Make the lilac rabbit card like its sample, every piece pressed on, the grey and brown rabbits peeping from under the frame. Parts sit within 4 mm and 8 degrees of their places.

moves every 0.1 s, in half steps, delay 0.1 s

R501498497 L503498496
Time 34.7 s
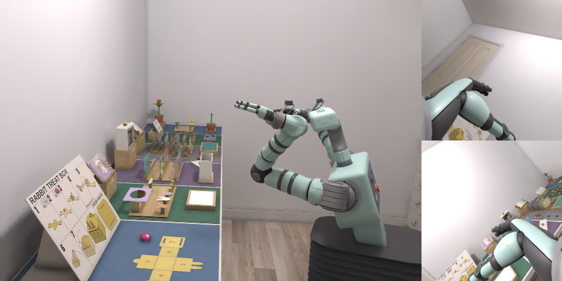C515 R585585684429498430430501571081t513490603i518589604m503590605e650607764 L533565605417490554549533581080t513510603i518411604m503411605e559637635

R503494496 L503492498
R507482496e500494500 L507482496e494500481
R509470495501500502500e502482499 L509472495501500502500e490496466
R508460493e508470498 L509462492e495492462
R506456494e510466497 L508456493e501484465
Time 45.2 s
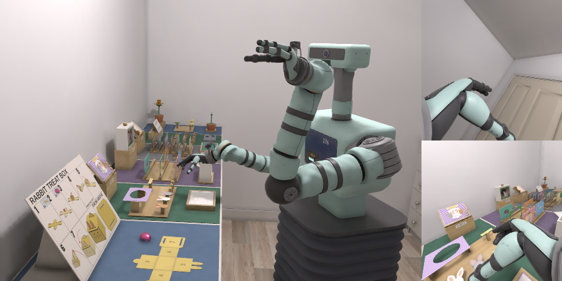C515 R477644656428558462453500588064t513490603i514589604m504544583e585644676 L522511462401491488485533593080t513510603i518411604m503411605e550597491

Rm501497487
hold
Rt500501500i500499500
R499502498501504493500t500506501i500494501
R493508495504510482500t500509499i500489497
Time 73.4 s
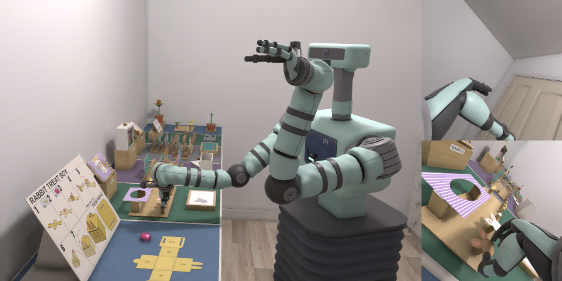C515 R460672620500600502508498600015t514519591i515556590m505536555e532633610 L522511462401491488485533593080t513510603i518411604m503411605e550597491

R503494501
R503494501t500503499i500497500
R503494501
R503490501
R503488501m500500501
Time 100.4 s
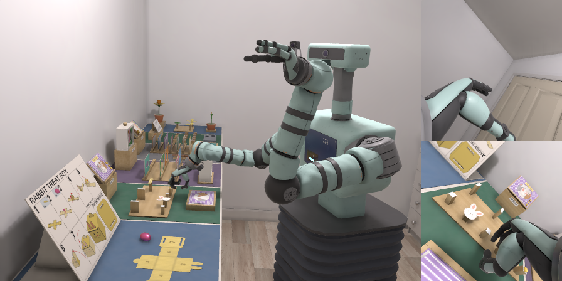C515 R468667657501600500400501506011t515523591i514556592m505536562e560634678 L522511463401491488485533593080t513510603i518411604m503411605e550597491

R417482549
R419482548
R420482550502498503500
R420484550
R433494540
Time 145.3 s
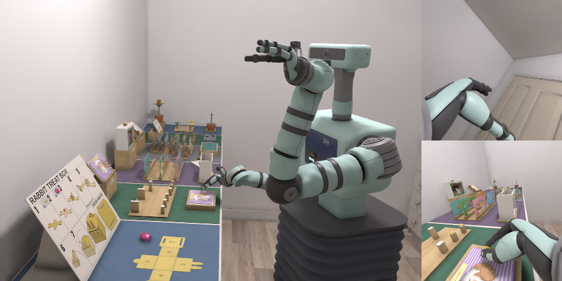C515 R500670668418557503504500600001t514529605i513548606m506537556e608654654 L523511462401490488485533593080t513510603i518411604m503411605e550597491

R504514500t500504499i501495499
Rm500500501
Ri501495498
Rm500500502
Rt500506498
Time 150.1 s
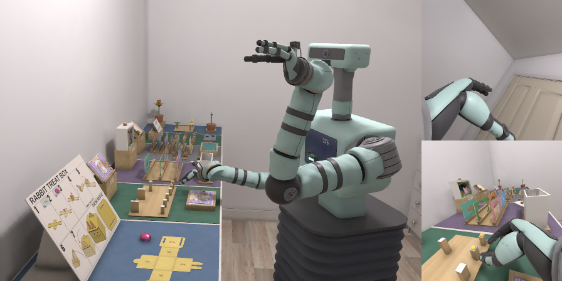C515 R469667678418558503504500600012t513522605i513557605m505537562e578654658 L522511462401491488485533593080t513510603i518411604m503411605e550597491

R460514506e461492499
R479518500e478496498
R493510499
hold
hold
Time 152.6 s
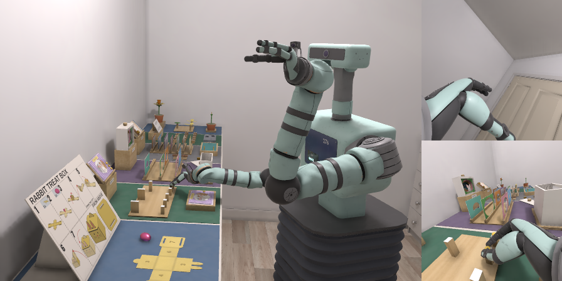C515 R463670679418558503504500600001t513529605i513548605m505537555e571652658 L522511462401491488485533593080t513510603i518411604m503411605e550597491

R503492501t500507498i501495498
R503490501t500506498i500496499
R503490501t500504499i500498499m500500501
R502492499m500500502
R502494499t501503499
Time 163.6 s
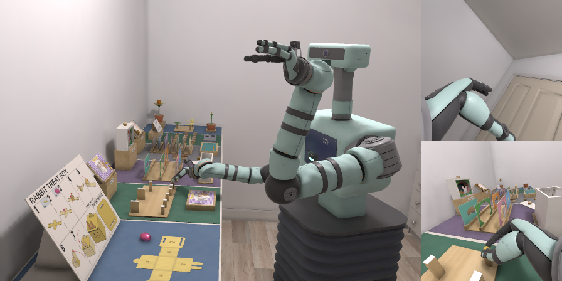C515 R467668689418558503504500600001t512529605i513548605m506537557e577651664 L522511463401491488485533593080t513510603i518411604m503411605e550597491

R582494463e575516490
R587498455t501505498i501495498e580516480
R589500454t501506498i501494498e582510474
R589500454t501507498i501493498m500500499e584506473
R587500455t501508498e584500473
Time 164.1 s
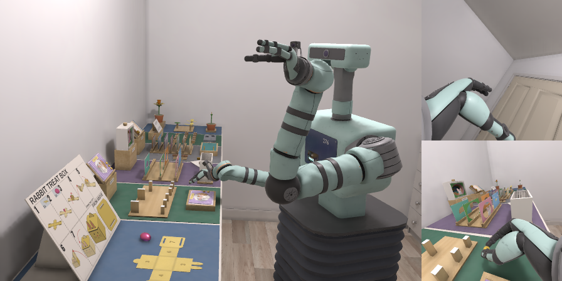C515 R490667678418558503504500600001t513529604i514548605m506537557e600654659 L522511462401490488485533593080t513510603i518411604m503411605e550597491

R587500455m500500498e583496472
R581502461t501507498e579490474
R558514472e555490480
R530524483e531492490
R512524493t501506498i501494498
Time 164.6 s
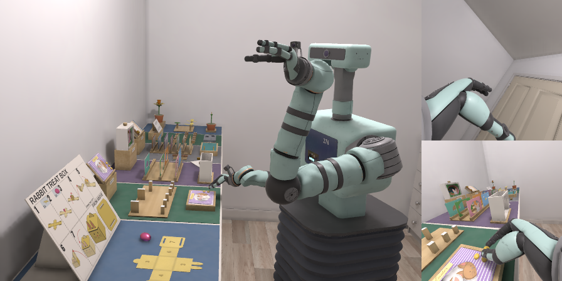C515 R509670668418557503504500600001t513529604i513548605m506537555e617652653 L523511462401490488485533593080t513510603i518411604m503411605e550597491

R504514500t501504499i501496499m500500501
hold
Rt500504499m500500502
Rt499504499
R500498500
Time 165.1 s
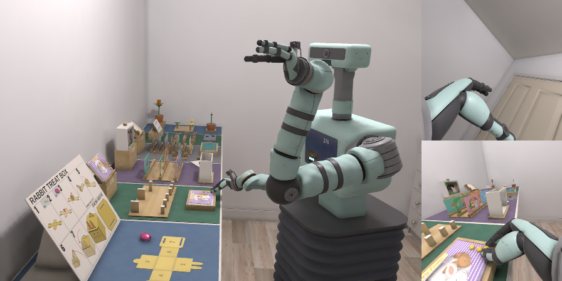C515 R510673668418558503504500600001t514529605i514548606m506537557e618652653 L522511462401491488485533593080t513510603i518411604m503411605e550597491

hold
hold
Rt499502499i500497499
Rt501500500i500499500
Rt500499500i500501500
Rt500498500i500502500
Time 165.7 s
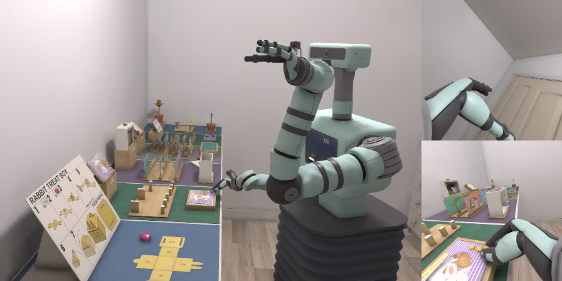C515 R510673668418558503504500600002t514528605i513549606m506537557e618652653 L522511462401491488485533593080t513510603i518411604m503411605e550597491

Rt499497500i500502500
Rt500496500i500503500
Rt499494500i500505500m500500502
Rt498494500i499504499m500499503
Rt498495500m500499503
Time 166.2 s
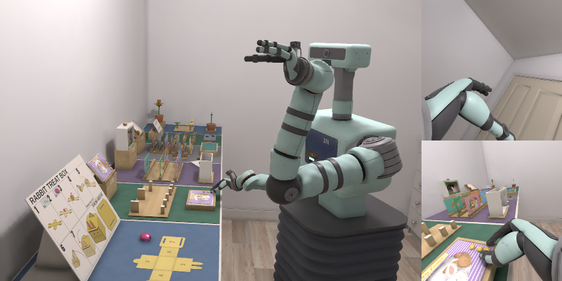C515 R510673668418558503504500600010t514523604i513554606m506537558e618652653 L522511462401491488485533593080t513510603i518411604m503411605e550597491

Rm500499503
Rt498497500m499500502
Rt497498500m499500502
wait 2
R501494502t498503500i500496500
R501490502t499504500
R499486503
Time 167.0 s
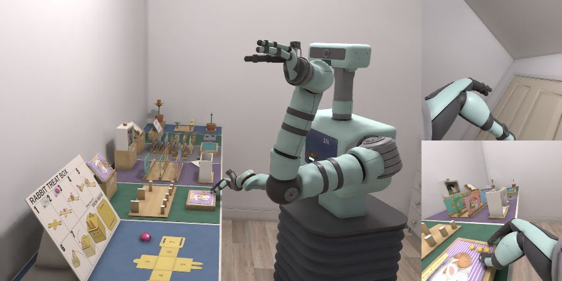C515 R509672668418558503504500600010t512522604i513554605m505536562e618652653 L522511462401491488485533593080t513510603i518411604m503411605e550597491

R499486503t501504500i501496500
Rt500503500i500496500
Rt500503500i500496500
Rt500503500i500496500
Rt500504500i500496500
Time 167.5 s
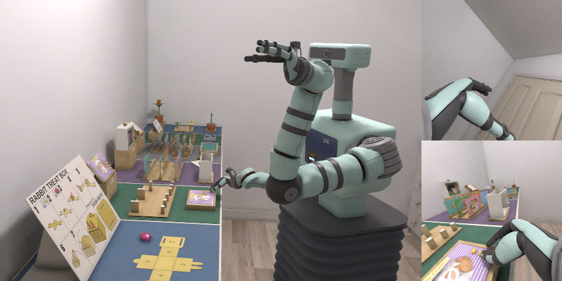C515 R509670668418558503504500600002t513528604i513548605m505536562e617652653 L522511462401491488485533593080t513510603i518411604m503411605e550597491

Ri501496500
Rt500504501i501495500
R502502499t500504501
R502506499t500505500
R503508501t500504499i500497499
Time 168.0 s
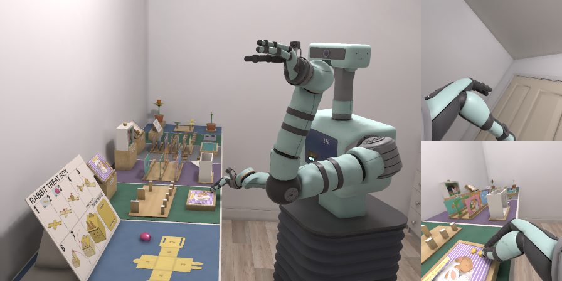C515 R509671668418558503504500600000t513532605i514543605m505536562e617652653 L522511462401491488485533593080t513510603i518411604m503411605e550597491

R503508501t501513495i502488495m500501499
R503508501i502487495m501500497
R501508502t501522490i504479489
Rt501527486i504474485m500500497
Rm500500497
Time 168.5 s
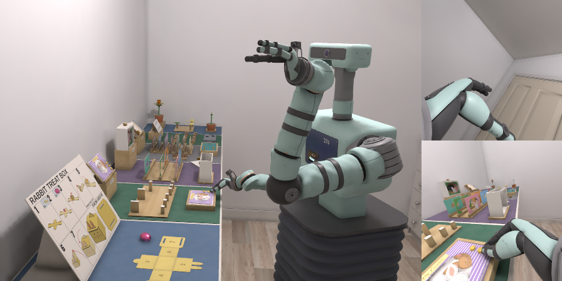C515 R509673668418557503504500600000t515534605i515541605m506536559e617652652 L523511462401490488485532593080t513510603i518411604m503411605e550597491

hold
Rm500500497
R501502502t501526487
R502486503500498500500t499514493i502487493m500500501
R505468509500494500500t498492500i499510501m500500504e507490524
R515458522500482500500t499478501i498529501m500500505e526466559
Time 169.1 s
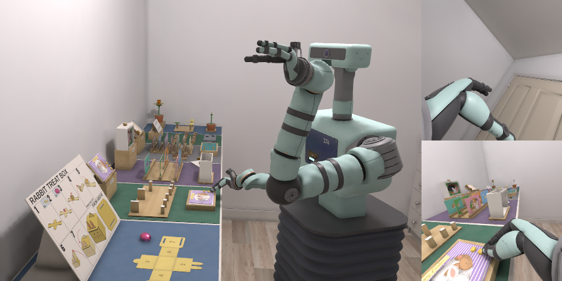C515 R510670669418557502502500600000t514534604i515542605m505536557e618651655 L522511462401491488485533593080t513510603i518411604m503411605e550597491

R526454534500470500500t499474501i498524501m500500505e544438586
R531454538500466500500i498521500m500500502e550416596
R530458536500466500500m500500502e546404594
R527462531500470500500t500496499i500504499e537406578
R521470525500474500500e525418557
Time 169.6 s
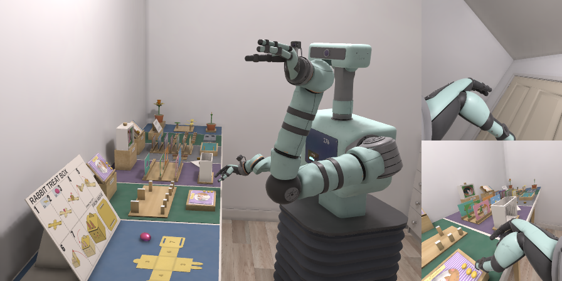C515 R516660677421558480475500597032t513509605i512570606m505536562e628634674 L523511463401490488485533593080t513510603i518411604m503411605e550597491

R510482513e513452532
R504490503501496502500e504486507
hold
R502496499500500500500
R503498501
hold
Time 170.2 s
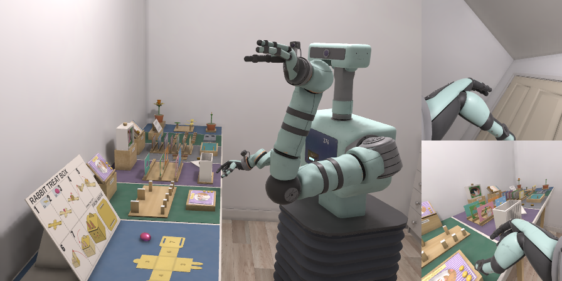C515 R518657679423558472466500594033t513508604i513570605m505536562e632622682 L522511462401491488485533593080t513510603i518411604m503411605e550597491

hold
hold
hold
hold
hold
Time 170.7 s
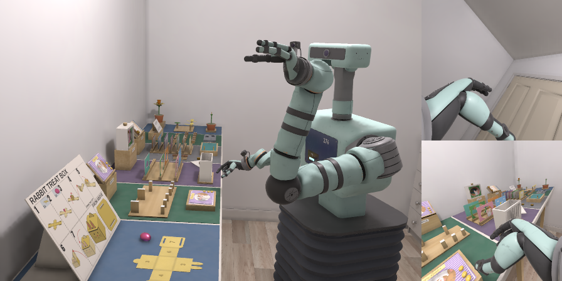C515 R518657680423558472466500594033t513508604i513570605m505536562e632622682 L522511462401491488485533593080t513510603i518411604m503411605e550597491

hold
hold
hold
hold
hold
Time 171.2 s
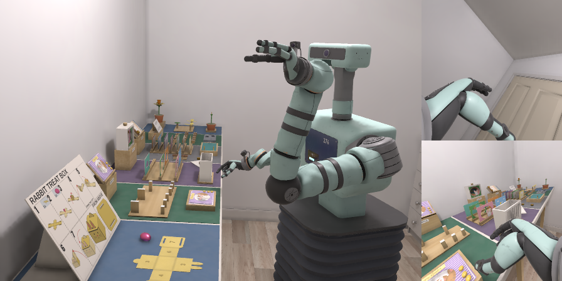C515 R518657680423558472466500594033t513508604i513570605m505536562e632622682 L522511462401491488485533593080t513510603i518411604m503411605e550597491

done
